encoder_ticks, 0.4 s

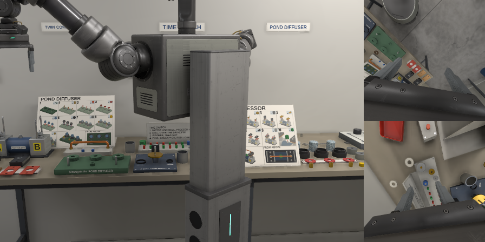R joints 111 60 -128 116 -68 1 94, 431 -426 196, 0 0 -100, -75 67 0, 56. L joints -14 136 19 107 -73 42 127, 417 477 480, 0 0 -100, 0 100 0, 110. Torso joints 827. Base. Camera -899 822 587, 74 -63 -23, -64 -76 0
3310,2729,590,3364,1274,2059,3120,56,1885,3597,2263,3260,1214,2523,3492,110,827,0,0,2048

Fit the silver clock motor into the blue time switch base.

3107,2754,653,3278,1356,1961,2837,56,1883,3594,2267,3260,1210,2521,3490,110,827,0,0,2048
